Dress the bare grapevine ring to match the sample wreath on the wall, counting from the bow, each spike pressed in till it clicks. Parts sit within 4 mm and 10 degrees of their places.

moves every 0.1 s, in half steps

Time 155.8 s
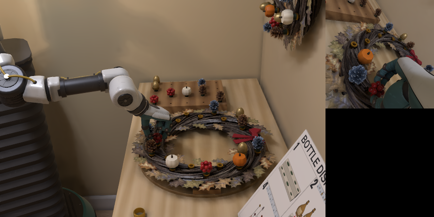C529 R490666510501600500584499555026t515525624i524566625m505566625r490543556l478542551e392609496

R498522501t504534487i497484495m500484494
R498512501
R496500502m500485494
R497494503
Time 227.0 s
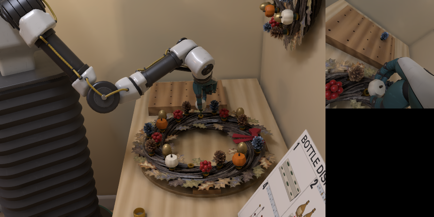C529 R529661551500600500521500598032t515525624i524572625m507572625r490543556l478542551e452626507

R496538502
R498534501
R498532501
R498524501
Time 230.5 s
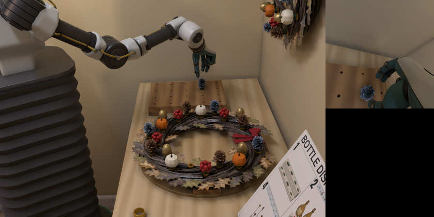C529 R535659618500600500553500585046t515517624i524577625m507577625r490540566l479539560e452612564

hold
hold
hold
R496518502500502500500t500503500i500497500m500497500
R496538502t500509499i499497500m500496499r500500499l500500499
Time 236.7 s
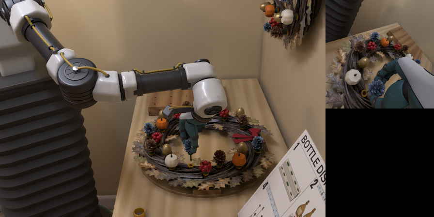C529 R515655478500600500469500595028t515525624i524567625m507568626r490543556l478542551e448594462

R496538502
R496538502
R496536502
R497522503
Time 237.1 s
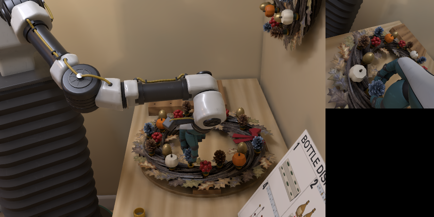C529 R515663478500600500470500595028t515525624i524567625m507568626r490543556l478542551e449599466

R497508503
Rt502514497i499494499m500492497
hold
hold
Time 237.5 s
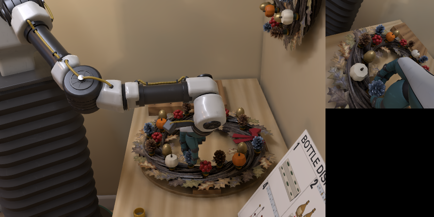C529 R515664478500600500469500595028t514525624i523567626m507568626r490543556l478542551e449600467

Rt501507499i500497499m500496499
R496500502t499500500i500500499m500500501
R496494502t500498500i500502500m500502500
R495488503t500496500i500505500m500504500
R495486503t501496500i500505500m500504499
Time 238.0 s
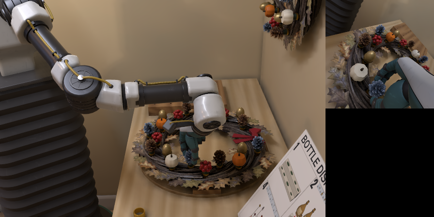C529 R515664478500600500469500595033t514522624i524569626m507571627r490543556l478542551e449600466

hold
R497494503t500499500i500502500m500503500r500499502l500499501
Rm500501500r500498504l500498504
Rt500501500m500500499r500499503l501497504
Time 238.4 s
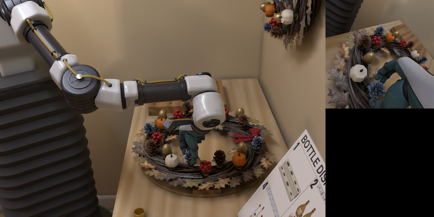C529 R515663478500600500470500595039t514520624i524573625m507574626r490542558l478541552e449599465

Rt501506500i500490500m500493499r500498509l501498508
Rt501511500r500499507
Rt501505500i500494500
Rt500501500m500499500
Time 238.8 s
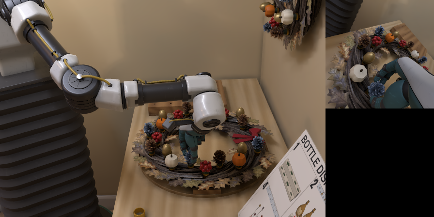C529 R515663478500600500469500595029t515524625i524566626m507569626r490540566l479539559e449599465

Rt501514496i499493498m499493498r500500499l500501499
Rt503527491i498487496m499488495r500500497l501500497
Rt504536486i497482494m499483493
Rt503533487r500500497l501501497
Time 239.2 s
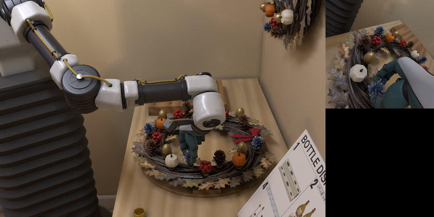C529 R515663478500600500470500595026t515526624i524566626m506568625r490540564l479539557e449599465

R497500503t503534486i497481493m500482493r500500497l501501497
R497510503
R497518503r500500497l500500498
R496522502r500500497l500500498
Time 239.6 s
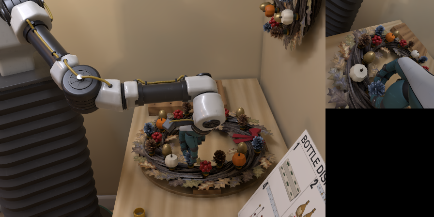C529 R515664478501600500470500595025t515526624i524565625m507568625r490540560l479540554e449600466

R496522502
Ri497482494m499483493r500501498l500501498
R496514502
R496502502
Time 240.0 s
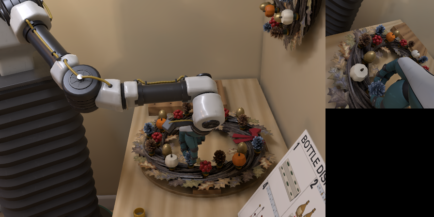C529 R515664478501600500469501595025t515526624i524565625m506568625r490541558l479541552e449601467

R496492502r499501499l500501499
R496488502
R497486503
R497486503r500501499
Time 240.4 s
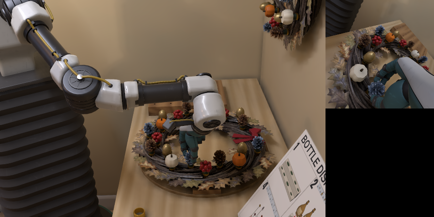C529 R515663478500600500470500595025t515526624i524565625m506568625r490542557l478542551e448599465

hold
hold
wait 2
R496494502t503526491i498486495m500487495
R496496502t501509498i499495499m500495499
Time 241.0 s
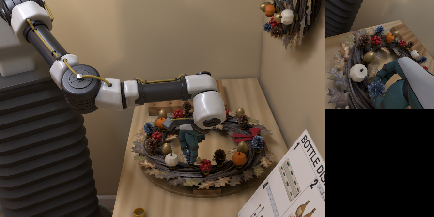C529 R515663478500600500470500595025t515526624i524565625m506568625r490542556l478542551e448599465

Rt500499500i500501500m500501500
R496490502t500497500i500503500m500503500
R496466502t500495500i500505500m500505500
R497438503500504500500t500493500i499508500m500507500r500500503l501498502
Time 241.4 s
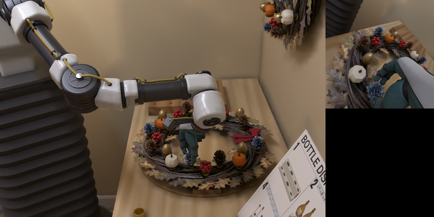C529 R515661479500600500469500595032t515523624i524568626m506571625r490542556l478542551e448598464

R501410511500512500500t500495500m500503500r500499504l501497503
R505396524500520500500t500498500i500503499r500500505l500498505
R509396544500524500500r500500504l500499504
R515402561500526500500t500501500i500499500r500500504
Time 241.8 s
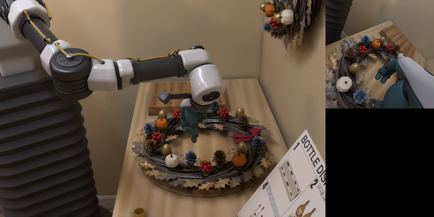C529 R516644482500600499480501598040t515519624i524574625m506574625r490542561l478539556e446583456

R519410575503526501500r500500502l501500502
R522416580502526499500r500500502
R521422578502526499500l500500502
R519432569500524500500l500500502
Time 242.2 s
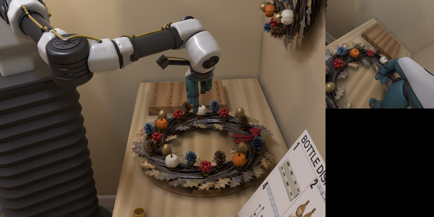C529 R520629496500600499496501600040t515519624i524574626m506574625r490542564l479539558e447575454

R512454545502518499500r500499501
R506478522
R500494504r500499501
Rr500499501
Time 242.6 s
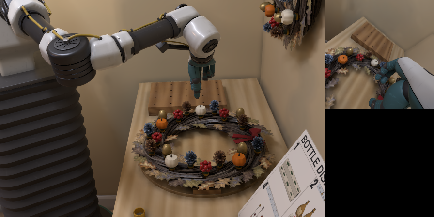C529 R522623502500600500504500600040t515519624i524574626m506574625r490541565l479539559e448576455

hold
hold
hold
hold
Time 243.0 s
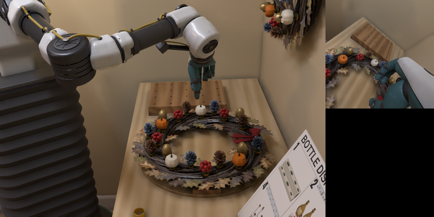C529 R522623502500600500504500600040t515519624i524574626m506574625r490540566l479539559e448576455

hold
hold
hold
hold
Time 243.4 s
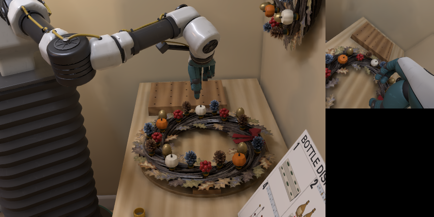C529 R522623502500600500504500600040t515519624i524574626m506574625r490540566l479539559e448576455

done
